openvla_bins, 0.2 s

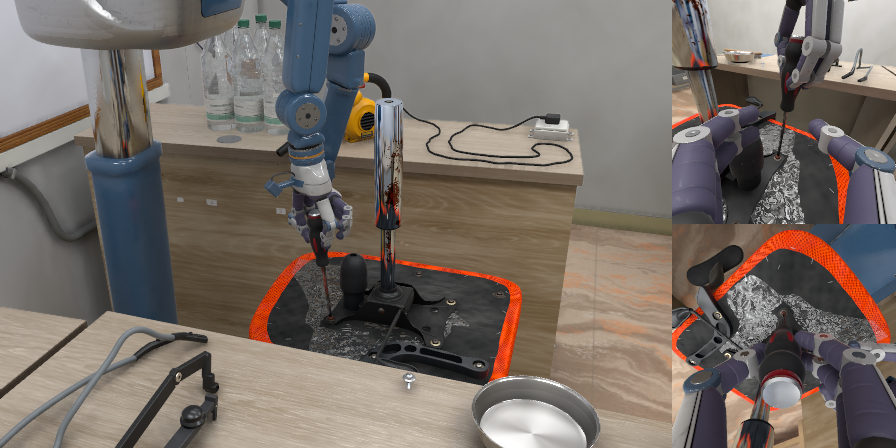R -31 22 1239, 12 89 44, -52 -32 79, 25, tips 0 -24 145, 12 18 146, -12 18 146. L -26 10 1335, 8 54 -84, -100 5 -6, 50, tips 0 34 145, 12 -33 147, -12 -33 147. Camera 1364, -2 -91 -42

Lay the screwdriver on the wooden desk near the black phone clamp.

128 128 128 119 54 92 21 128 128 128 128 128 128 128 128 128 128 128 128 128 128 128 101 128 128 128 128 128 128 128 128 128
